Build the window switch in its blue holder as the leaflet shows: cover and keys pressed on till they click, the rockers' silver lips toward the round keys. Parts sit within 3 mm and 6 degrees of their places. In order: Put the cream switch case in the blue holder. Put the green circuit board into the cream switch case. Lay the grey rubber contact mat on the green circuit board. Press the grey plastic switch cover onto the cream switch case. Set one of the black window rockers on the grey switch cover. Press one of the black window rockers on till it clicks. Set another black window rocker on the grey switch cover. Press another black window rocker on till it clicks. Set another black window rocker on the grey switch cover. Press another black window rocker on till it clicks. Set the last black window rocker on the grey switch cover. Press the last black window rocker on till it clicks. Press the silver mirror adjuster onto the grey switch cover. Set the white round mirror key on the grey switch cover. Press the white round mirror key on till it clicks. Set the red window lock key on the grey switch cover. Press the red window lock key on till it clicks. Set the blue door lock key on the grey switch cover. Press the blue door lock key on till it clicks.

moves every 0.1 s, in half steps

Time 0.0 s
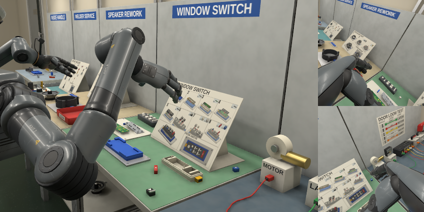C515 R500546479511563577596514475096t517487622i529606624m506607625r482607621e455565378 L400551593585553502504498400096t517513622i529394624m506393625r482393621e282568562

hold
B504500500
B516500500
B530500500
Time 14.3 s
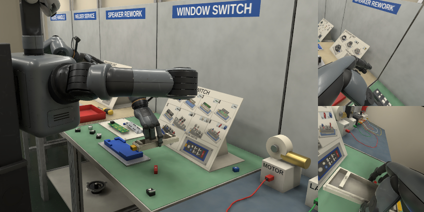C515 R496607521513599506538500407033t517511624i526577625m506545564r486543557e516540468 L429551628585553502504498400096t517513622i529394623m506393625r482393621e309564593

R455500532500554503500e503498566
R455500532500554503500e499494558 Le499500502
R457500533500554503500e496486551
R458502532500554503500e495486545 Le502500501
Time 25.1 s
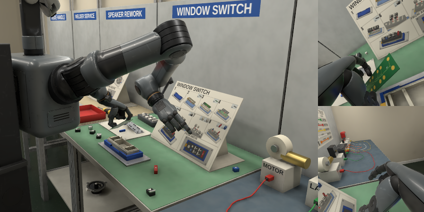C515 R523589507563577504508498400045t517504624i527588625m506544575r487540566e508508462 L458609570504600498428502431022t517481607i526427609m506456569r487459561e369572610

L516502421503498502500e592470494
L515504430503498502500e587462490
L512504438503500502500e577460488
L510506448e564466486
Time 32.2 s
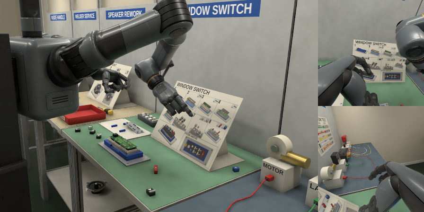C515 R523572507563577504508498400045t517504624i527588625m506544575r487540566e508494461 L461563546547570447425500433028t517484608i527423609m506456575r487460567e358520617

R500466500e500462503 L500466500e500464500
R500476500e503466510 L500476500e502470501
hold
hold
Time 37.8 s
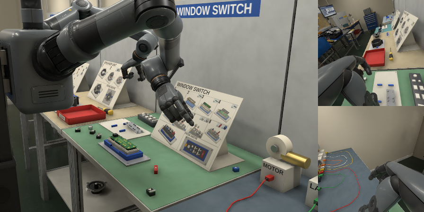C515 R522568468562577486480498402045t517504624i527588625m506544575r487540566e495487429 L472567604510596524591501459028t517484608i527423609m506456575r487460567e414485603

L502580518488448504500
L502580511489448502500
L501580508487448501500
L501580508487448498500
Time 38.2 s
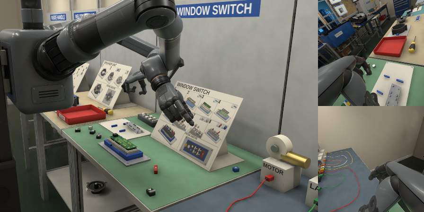C515 R522568468562577486480498402045t517504624i527588625m506544575r487540566e495487429 L472585607499599517600501498028t517484608i527423609m506456575r487460567e421500605

L500582510487448498500
L500582510488448496500
L500582510489448495500
L500580510489450495500
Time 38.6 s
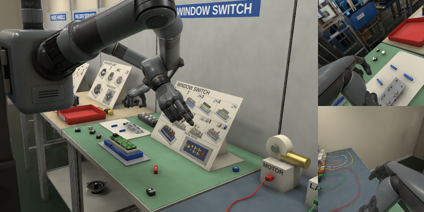C515 R522568468562577486480498402045t517504624i527588625m506544575r487540566e495487429 L471603609495600507592501538028t517484608i527423609m506456575r487460567e422516606

L500574507489454492500
L500568507490458493500
L500558507493468495500
L500546503496480495500
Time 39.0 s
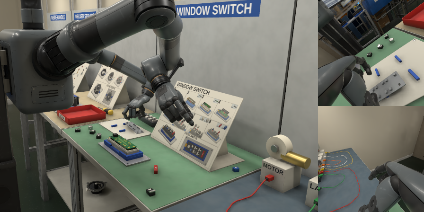C515 R522568468562577486480498402045t517504624i527588625m506544575r487540566e495487429 L471617610497600500578502563028t517484608i527423609m506456575r487460567e421530606

L500526500
L500508500
hold
hold
L499518504507496505500
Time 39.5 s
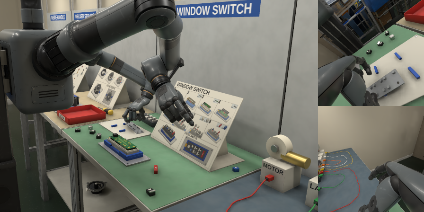C515 R522568468562577486480498402045t517504624i527588625m506544575r487540566e495487429 L471620610498600500577501564028t517484608i527423609m506456575r487460567e421532606

L501538506513490509500
L502542501513490509500
L502532501510492507500
L500518500507496505500
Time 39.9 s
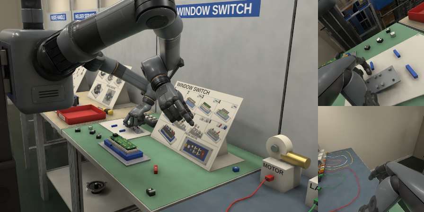C515 R522568468562577486480498402045t517504624i527588625m506544575r487540566e495487429 L471627611492599508572501569028t517484608i527423609m506456575r487460567e425539601

hold
hold
hold
Lt500497500i500503500
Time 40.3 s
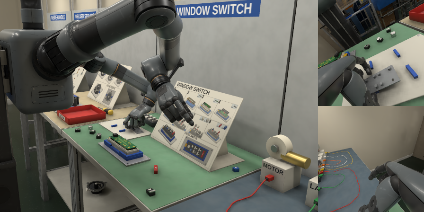C515 R522568468562577486480498402045t517504624i527588625m506544575r487540566e495487429 L471628611491599509572500569028t517484608i527423609m506456575r487460567e425539600

Lt500495500i500505500
hold
Lt500496500i500505500
Lt500499500i500501500
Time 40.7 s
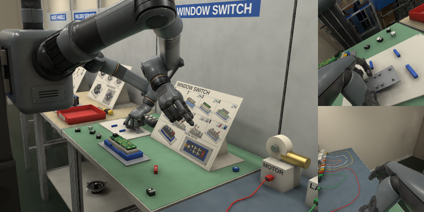C515 R522568468562577486480498402045t517504624i527588625m506544575r487540566e495487429 L471628611491599509572500569022t517480608i526428609m506456575r487460567e425539600

Lt500500499i500502499m500500499r500500499
L500498500m500500497r500500497
L500494500t500499499i500503499
L500486500m500500497r500500497
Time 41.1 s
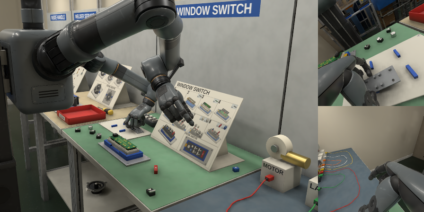C515 R522568468562577486480498402045t517504624i527588625m506544575r487540566e495487429 L471628611491599509572500569021t517480607i526429608m506456572r487460564e425539600

L500478497t500498500m500500497r500500497
L499472494r500499498
L498464489i500502500
L498456482498500499500t500498500
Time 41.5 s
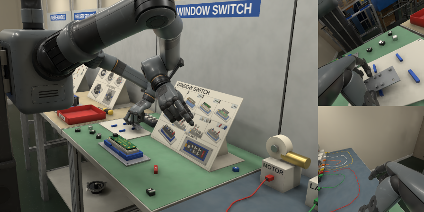C515 R522568468562577486480498402045t517504624i527588625m506544575r487540566e495487429 L471621610491599509572500569019t517479607i526430608m506456569r487459562e423534604

L498456464497500498500i500502500
L495458448496500499500i500502500r500500499e486456517
L494466432496500499500t500498500i500503500
L495476421
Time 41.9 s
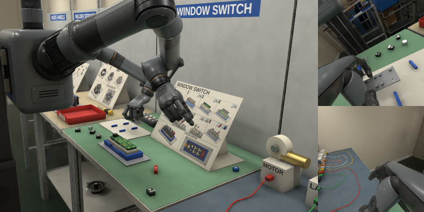C515 R522568468562577486480498402045t517504624i527588625m506544575r487540566e495487429 L471613599493599507572500569018t517478608i526431609m506456569r487459561e420525608

L492484414496500499500i500503499
L492490411494500498500t500497499i500503499
L492496411495498497500
L493500409495498497500
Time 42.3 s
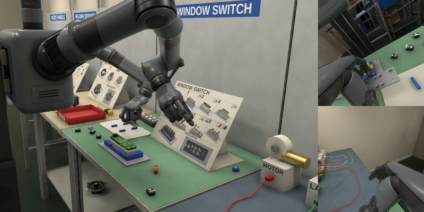C515 R522568468562577486480498402045t517504624i527588625m506544575r487540566e495487429 L470610582494600505572501569017t517477608i526432609m506456569r487459561e419522609

L493500409495500497500
L493500409494500498500
L492502414494500498500
L493504419
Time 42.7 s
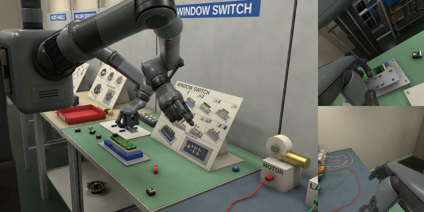C515 R522568468562577486480498402045t517504624i527588625m506544575r487540566e495487429 L468610559496600501572502570016t517477607i526432609m506456569r487459561e422523607

L495504428497500498500
L495504438497500498500
L497506449497500498500
L497508459497500498500
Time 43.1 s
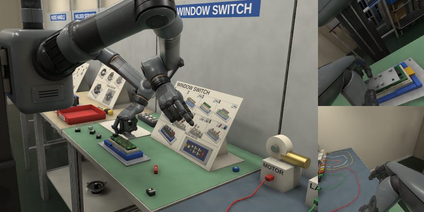C515 R522568468562577486480498402045t517504624i527588625m506544575r487540566e495487429 L467611545497600499572503570016t517477607i526432609m506456569r487459561e426525603

L497508469
L499510477
L500512486
L500512493
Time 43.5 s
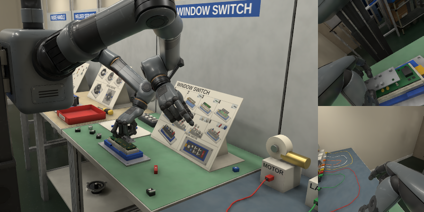C515 R522568468562577486480498402045t517504624i527588625m506544575r487540566e495487429 L467613539498600498572503570016t517477607i526432609m506456569r487459561e427527601

hold
hold
hold
L499504502497500500500
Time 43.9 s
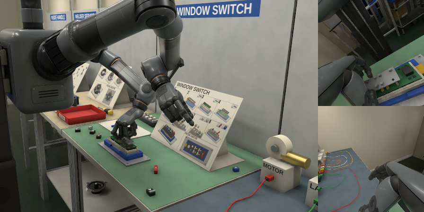C515 R522568468562577486480498402045t517504624i527588625m506544575r487540566e495487429 L467614539498600498572503570016t517477607i526432609m506456569r487459561e428528601

L498510503496502502500
L498512503
L500512500
L500512500
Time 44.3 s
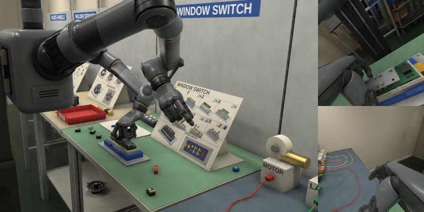C515 R522568468562577486480498402045t517504624i527588625m506544575r487540566e495487429 L466616539497600496572505569016t517477607i526432609m506456569r487459561e427530601

L500510500
L500506500
Li500503499
Lt500499500
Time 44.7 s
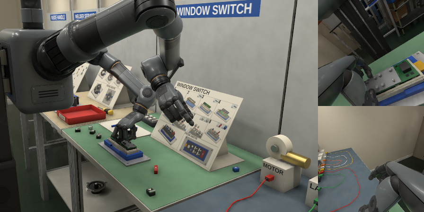C515 R522568468562577486480498402045t517504624i527588625m506544575r487540566e495487429 L466618539497600496572505569014t517475607i526434608m506456569r487459561e428531600

L500500500t500499500
Lt500499500i500501500
Lt500496501i500504501m500500506r500501506
Lt500496501
Lt500505501i501493501
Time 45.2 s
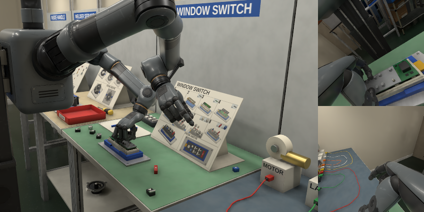C515 R522568468562577486480498402045t517504624i527588625m506544575r487540566e495487429 L466618539497600496572505569008t518472608i525438609m506457574r487460565e428531600

Lt500512501i502485500
Lt500514499
Lt500514500
Lt499511499
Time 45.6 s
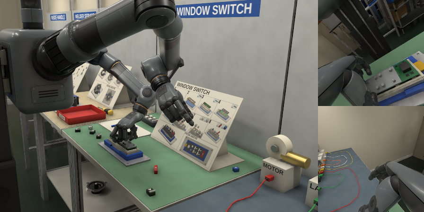C515 R522568468562577486480498402045t517504624i527588625m506544575r487540566e495487429 L466618539497600496572505569028t518485608i527424609m506456575r487460567e428531600

Lt500502500
Lt500498499
Lt500496499
hold
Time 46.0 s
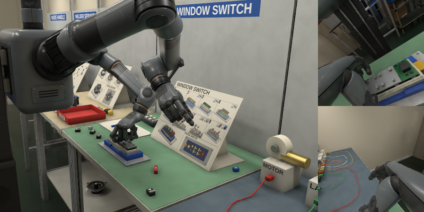C515 R522568468562577486480498402045t517504624i527588625m506544575r487540566e495487429 L466618539497600496572505569029t517486608i527423609m506456575r487460567e428531600

hold
hold
L500498500
L500494500
L500490500
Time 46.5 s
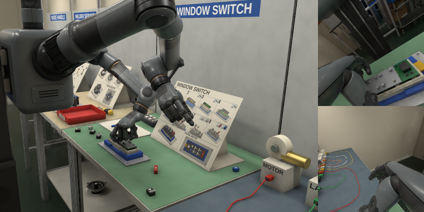C515 R522568468562577486480498402045t517504624i527588625m506544575r487540566e495487429 L466617539497600496572505569028t517485608i527423609m506456575r487460567e428530600

L500490500
hold
hold
hold
L498488499
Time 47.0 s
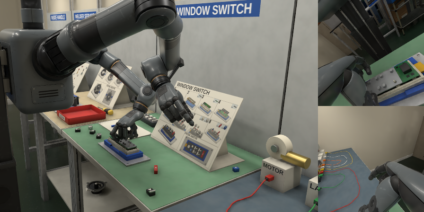C515 R522568468562577486480498402045t517504624i527588625m506544575r487540566e495487429 L466616539497600496572505569028t517485608i527423609m506456575r487460567e428530601

L498476499
L500468500
L499468502
L500480500
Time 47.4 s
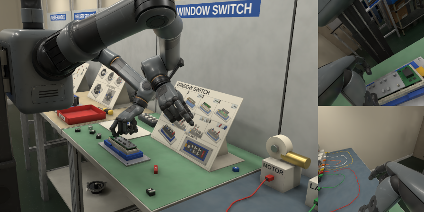C515 R522568468562577486480498402045t517504624i527588625m506544575r487540566e495487429 L466610540497600496572505569028t517485608i527423609m506456575r487460567e427526602

hold
L500498500
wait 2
Lt500501503i500497505
Lt500508511i501488513
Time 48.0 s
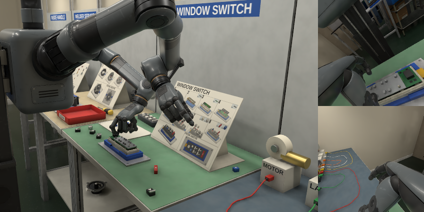C515 R522568468562577486480498402045t517504624i527588625m506544575r487540566e495487429 L466609539497600496572505569029t517485608i527422610m506456575r487460567e427526602

Lt500519515i502478515
Lt500525511i502477509
hold
Li500494499
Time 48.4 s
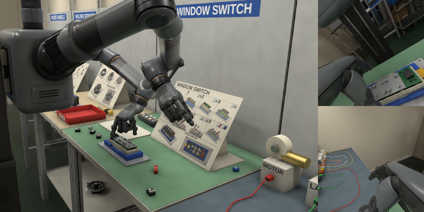C515 R522568468562577486480498402045t517504624i527588625m506544575r487540566e495487429 L466609539497600496572505569066t517509623i529396624m506456575r487460567e427526602

Lt500504499
hold
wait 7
Le492520504
Le485538507
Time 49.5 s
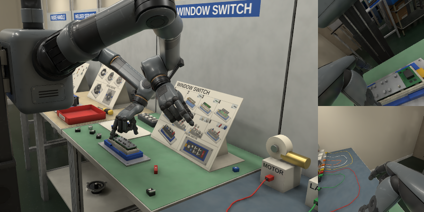C515 R522568468562577486480498402045t517504624i527588625m506544575r487540566e495487429 L466609539497600496572505569070t517512622i529394624m506456575r487460567e426527602

L500502500e485546504
Le486538502
hold
hold
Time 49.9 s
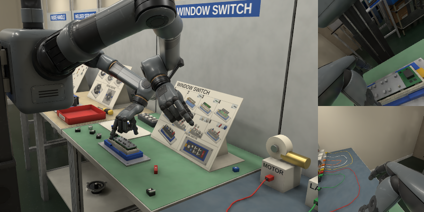C515 R522568468562577486480498402045t517504624i527588625m506544575r487540566e495487429 L466609539497600496572505569070t517512622i529394624m506456575r487460567e423535603

hold
hold
L499474502500504500500t500492502i500503501
L499450502500510500500t500486501i499508501
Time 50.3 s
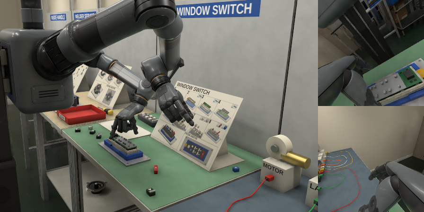C515 R522568468562577486480498402045t517504624i527588625m506544575r487540566e495487429 L466607539497600496573505568069t517511622i529395624m506456575r487460567e424534603

L501444506500520500500t500485501i499511501
L502446511502534501500t500495500i499511500
L504446525503544502500t500496500i500505500
L508446540503550502500i500505500
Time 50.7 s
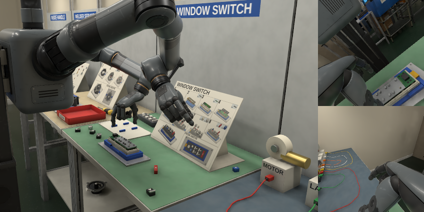C515 R522568468562577486480498402045t517504624i527588625m506544575r487540566e495487429 L467595543496600498587504549050t517499624i528408625m506456575r487460567e427526602

L511452554502552501500t500495500m500500499r500500499
L510464563503552502500t500495500i500504500m500500497r500500497
Re500500500 L511476569503554502500t500499500i500502500m500500499r500499500e509454491
L511482571503554502500t500502500m500500501r500500501e507436490
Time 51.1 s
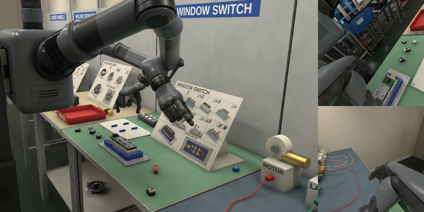C515 R522568468562577486480498402045t517504624i527588625m506544575r487540566e495487429 L469587556496600500599504511043t517493624i527412625m506456573r487460565e429518600

L513488572503552502500e506434487
L512494574504552501500e501436488
L512496574503554500500e498438489
L512498574503554500500e492450494
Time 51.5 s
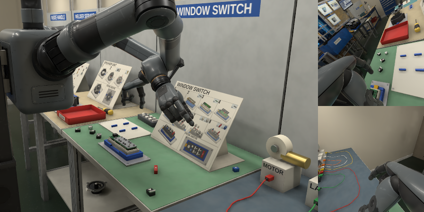C515 R522568468562577486480498402045t517504624i527588625m506544575r487540566e495487429 L472586572497600504596504471045t517496624i527412625m506456575r487460567e429504598

L512498574503552500500e486464502
L510500576503552500500
L512500574501554498500
L510500573501554498500
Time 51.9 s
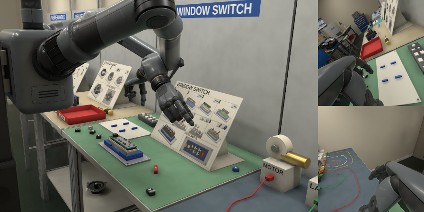C515 R522568468562577486480498402045t517504624i527588625m506544575r487540566e495487429 L475586589500600505576503435045t517496624i527412625m506456575r487460567e425497600

L510498573503552500500
L512500574501552498500
L512500574501552498500
L512500574501554498500
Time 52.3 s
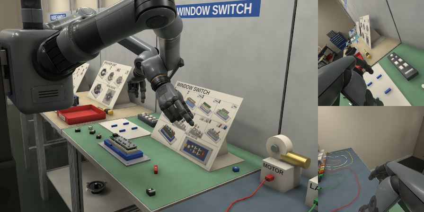C515 R522568468562577486480498402045t517504624i527588625m506544575r487540566e495487429 L478585605503600505544503410046t517496624i527412625m506456575r487460567e416493605

L512502574500554497500
L510504573500552497500
L510506573500552497500
L512512574500554497500
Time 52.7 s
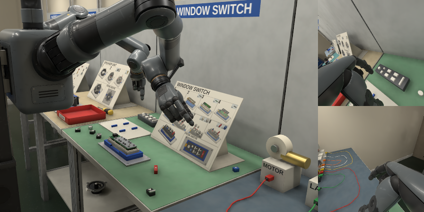C515 R522568468562577486480498402045t517504624i527588625m506544575r487540566e495487429 L480586621507600503505503400046t517496624i527412625m506456575r487460567e405491611

L511520571500554497500
L512526570498552499500
L512534567497552498500
L510542563497554498500
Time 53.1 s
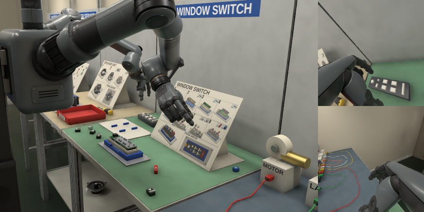C515 R522568468562577486480498402045t517504624i527588625m506544575r487540566e495487429 L483590635508600500470502405046t517496624i527412625m506456575r487460567e395495616

L508552555497554498500
L509558546497552498500
L507560535497548498500
L507558525495544497500
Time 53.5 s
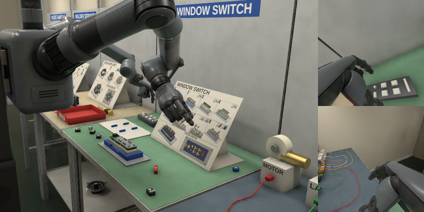C515 R522568468562577486480498402045t517504624i527588625m506544575r487540566e495487429 L485603646507600495432501427046t517496624i527412625m506456575r487460567e392505620

L506550519496532495500
L504542515499518494500
L503524507500508497500
L500508500
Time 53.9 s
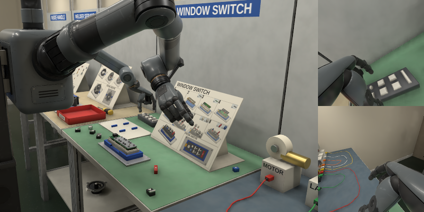C515 R522568469562577486480498402045t517504624i527588625m506544575r487540566e495487429 L485612650508599493421502439046t517496624i527412625m506456575r487460567e391515621

L501500498
hold
L500504500t500499500i500502500
L506520499498500499500t500498500i500504500m500500499
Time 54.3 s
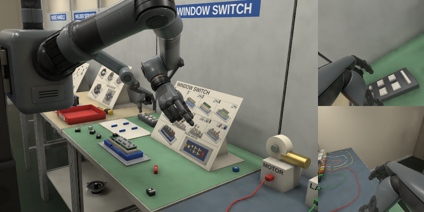C515 R522568468562577486480498402045t517504624i527588625m506544575r487540566e495487429 L485612650508599493421502439045t517496624i527412625m506456575r487460567e391515621

L512538496496500499500t500497500i500505500m500500497r500500498
L513546495494500498500t500501500i500501500m500499500r500500501
L512544496494500498500t500499500i500498500m500500501r500500501
L507536497r500500501
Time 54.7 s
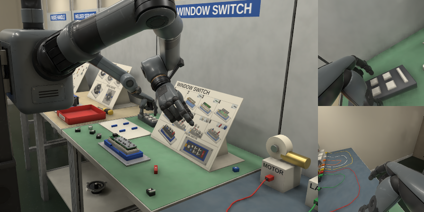C515 R522568468562577486480498402045t517504624i527588625m506544575r487540566e495487429 L488620649509599490420500439042t517495624i527416625m506456574r487460566e394524620

L501526498498500499500t500499500
L500514500
hold
hold
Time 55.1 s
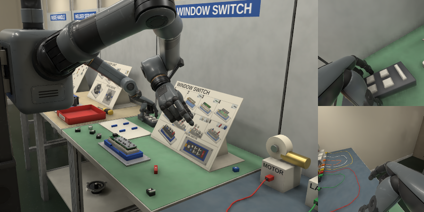C515 R522568468562577486480498402045t517504624i527588625m506544575r487540566e495487429 L488625649509599488421500439043t517494624i527413625m506456575r487460567e394528620

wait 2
Lt500499500i500503500
Lt500497500i500505500
Li500505500
Lt500497500i500505500
